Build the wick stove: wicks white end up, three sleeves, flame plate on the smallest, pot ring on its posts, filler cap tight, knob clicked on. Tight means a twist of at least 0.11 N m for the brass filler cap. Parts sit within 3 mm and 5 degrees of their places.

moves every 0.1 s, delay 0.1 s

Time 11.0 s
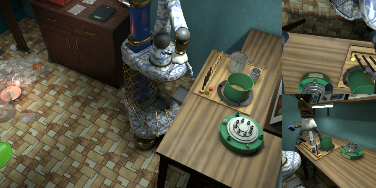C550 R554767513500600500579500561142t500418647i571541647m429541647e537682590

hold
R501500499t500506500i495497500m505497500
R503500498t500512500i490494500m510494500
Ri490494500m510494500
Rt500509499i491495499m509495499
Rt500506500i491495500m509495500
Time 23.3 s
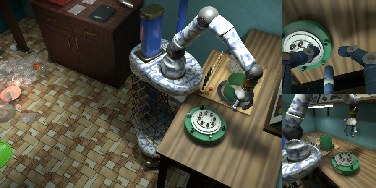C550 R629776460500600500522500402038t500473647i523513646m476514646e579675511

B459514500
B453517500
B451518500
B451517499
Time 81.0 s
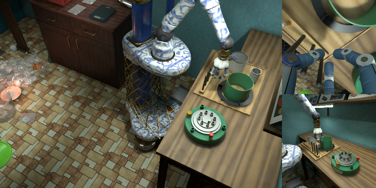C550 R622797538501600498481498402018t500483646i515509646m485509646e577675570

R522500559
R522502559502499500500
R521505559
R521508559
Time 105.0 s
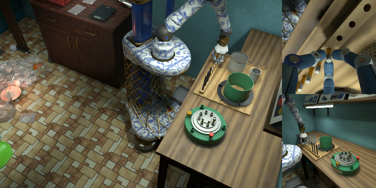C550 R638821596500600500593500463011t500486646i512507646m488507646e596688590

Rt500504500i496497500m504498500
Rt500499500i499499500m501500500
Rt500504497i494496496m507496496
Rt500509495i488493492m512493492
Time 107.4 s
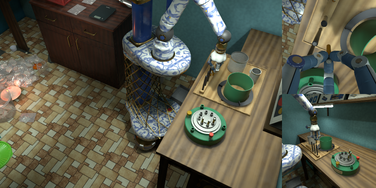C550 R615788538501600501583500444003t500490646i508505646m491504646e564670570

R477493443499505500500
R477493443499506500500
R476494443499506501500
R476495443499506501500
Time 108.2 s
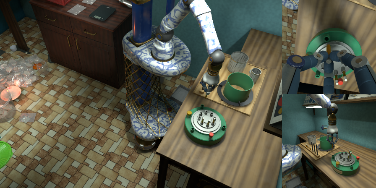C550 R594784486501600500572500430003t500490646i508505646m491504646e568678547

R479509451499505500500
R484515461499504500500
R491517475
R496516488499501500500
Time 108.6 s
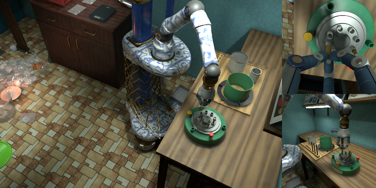C550 R586788467500600501567500426003t500490646i508505646m491504646e569686534

R499510497
hold
hold
hold
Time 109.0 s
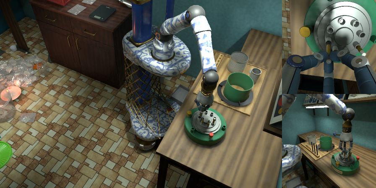C550 R585792465500600500567500426003t500490646i508505646m491504646e569687533

R500500500i487491491
hold
R500503500
R499507501499500499500
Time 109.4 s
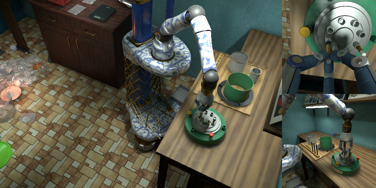C550 R585792465500600500567499426003t500490646i508505646m491504646e569687533

R499511501498500499500
R500514501
R501516501
R501516500
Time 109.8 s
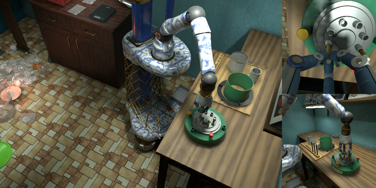C550 R585797465501600498567498426003t500490646i508505646m491504646e570688532

R500512500
R500506500
hold
hold
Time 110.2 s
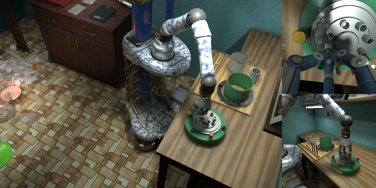C550 R585801465501600498567498426003t500490646i508505646m491504646e571690530

hold
hold
Rt500506497i493496496m507496496
Rt500500501i499500500m501500500
Rt500499500i501500500m499500500
Rt500498500i501501500m499501500
Rt500498499i501501499m499501499
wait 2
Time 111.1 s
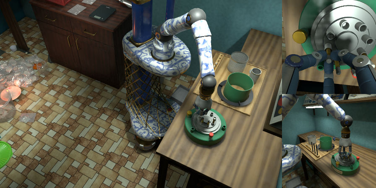C550 R585801465501600498567498426008t500487646i510506646m489506646e570690530

R499500500
R499495500t500497501i504502501m497502501
R500485500t500496501m496502501
R504477508500499500500i504502501m496502501
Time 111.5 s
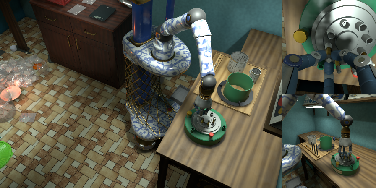C550 R585800465501600498567498426011t500486646i512507646m488507646e570690531

R510473521500498500500
R518477536501497500500
R524486547501495500500
R527494553501494501500i501500500m500501500
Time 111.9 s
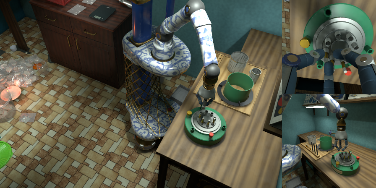C550 R590790476502600498569497428018t500483647i514509647m485508646e569682540

R527499556501493501500
R528503556501493500500
R528505555501494500500
R528505555501494501500
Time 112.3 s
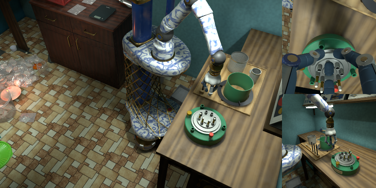C550 R602790499501600498576498435018t500483647i515509647m485509646e569676553

R528505555501494501500e505495525
R528504555501494500500e506496523
R528504555501493500500
R528504555501493500500
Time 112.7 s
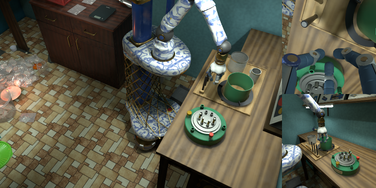C550 R614792523501600498582499442018t500483647i515509647m485509646e570673563

R527505555501494500500
R525506556501494500500
R522510557501494500500
R519513557501494500500
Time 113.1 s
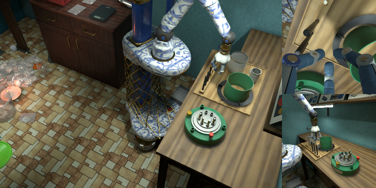C550 R625795547500600499587499450018t500483647i515509647m485509646e573673571

R516515558501493500500
R513517558501493499500
R511519557501494499500
R509522552501494500500
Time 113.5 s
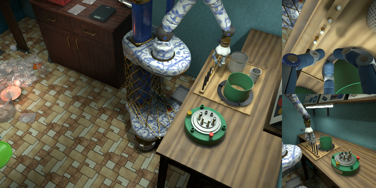C550 R631802571500600499591500459018t500483647i515509647m485509646e579675579

R507525544501495500500
R504525531501496500500
R502521516
R501514506
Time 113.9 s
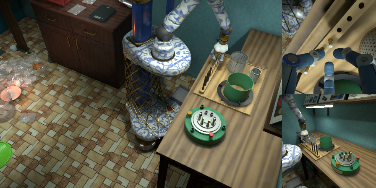C550 R634812588499600499594500465018t500483647i515509647m485509646e587681587

hold
R500501500
hold
hold
R500506500
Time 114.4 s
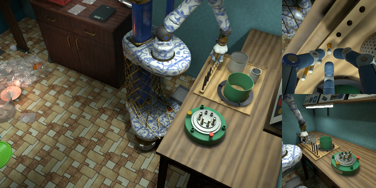C550 R634814588500600500594500465018t500483647i515509647m485509646e590683588

R500511500
R501513500
R500512500t500503500i497499500m502498500
R500509500t500505500i495498500m504497500
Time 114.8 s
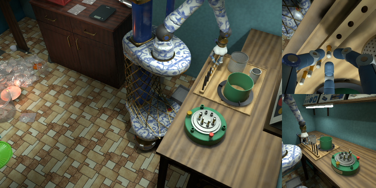C550 R634818588500600500594500465018t500483647i515509647m485509646e593685588

R500505500t500505500
R500502500t500505500i495497500m504498500
Rt500505500i495497500m504498500
Rt500505500i495497500m504498500
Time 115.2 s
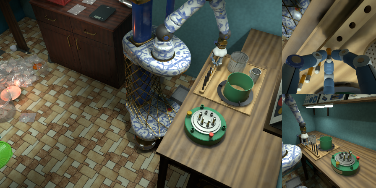C550 R634821588500600500594500465009t500488647i511507647m489506647e595687588

Rt500501499i498498499m502499499
Rt500505496i492495494m508496495
Rt500510494i486492490m513492491
Rt500513492i483490488m516491489
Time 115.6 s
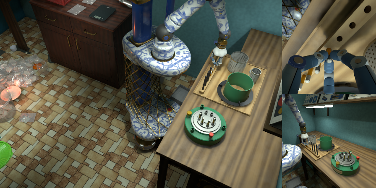C550 R634821588500600500594500465005t500490647i509505647m490506647e595687588

Rt500512493
R500499500i485491490m515492491
R500494500t500512494
R499489500
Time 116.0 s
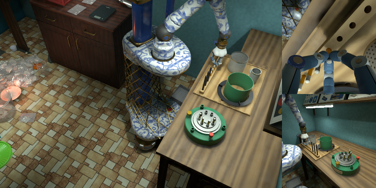C550 R634821588500600500594500465003t500491646i508505646m491505646e595687588

R499485500
R500481499
R500470493
R500460484
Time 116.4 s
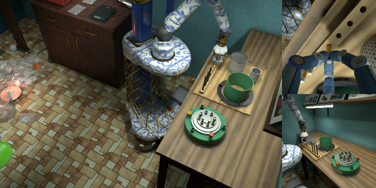C550 R634815588500600500594500465003t500491646i508505646m491505646e590683587

R500462467
R499470453
R496480444e486492481
R491486441e490495482
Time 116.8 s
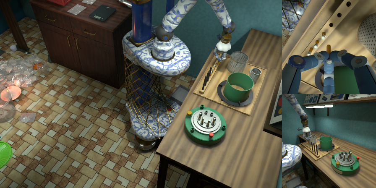C550 R634800576500600500594500465003t500491646i508505646m491505646e580676581

R487490440
R484492441
R483492441
R483492441
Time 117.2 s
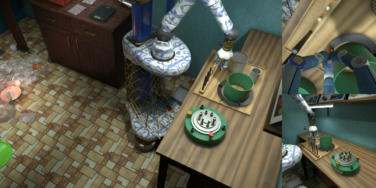C550 R629795551500600501594500465003t500491646i508505646m491505646e576674572

R484492441
R484492441
R485491441
R486491441
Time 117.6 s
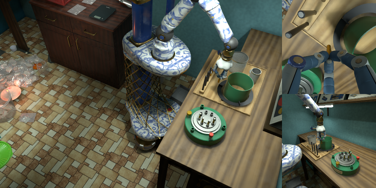C550 R622792526500600501594500465003t500491646i508505646m491505646e574675563

R486490442
R485490442
R484491442
R484492441
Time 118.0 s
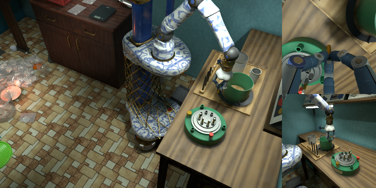C550 R616787501500600501594501465003t500491646i508505646m491505646e574678552

R484495441
R485498443
R487505449
R490511458
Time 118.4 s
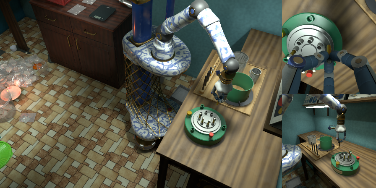C550 R610785476500600501594501465003t500491646i508505646m491505646e575686539

R494515474
R497515487
R499509496
hold
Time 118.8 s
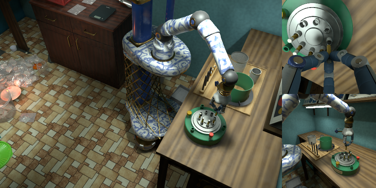C550 R606791463500600501594501465003t500491646i508505646m491505646e575693530

R500500501
hold
hold
R500500500
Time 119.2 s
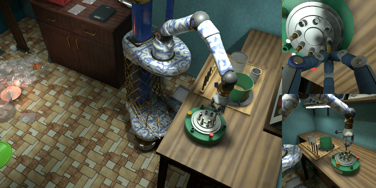C550 R606792463500600500594500465003t500491646i508505646m491505646e575693530

R500501500
R500505501499500498500
R500510503
R500513502500500498500
R500516501
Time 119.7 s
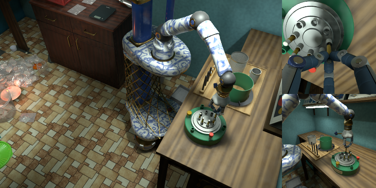C550 R606795464502600499594498465003t500491646i508505646m491505646e575693530

R500516499
R500515500e506507497
R500509500
R500503500
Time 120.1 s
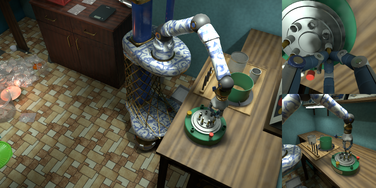C550 R606801464502600500594498465003t500491646i508505646m491505646e576696528

hold
hold
Rt500509495i489492493m512493493
Rt500503499i496497498m504498498
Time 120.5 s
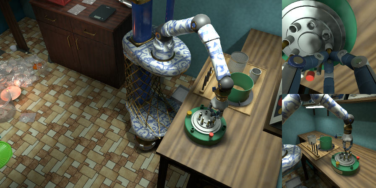C550 R606801464502600500594498465003t500491646i508505646m491505646e577696528

Rt500499500i501500500m499500500
Rt500499500i501501500m499501500
Rt500498500i501501500m499501500
Rt500498500i502501500m498501500
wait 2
R500498500t500498500i502501500m499501500
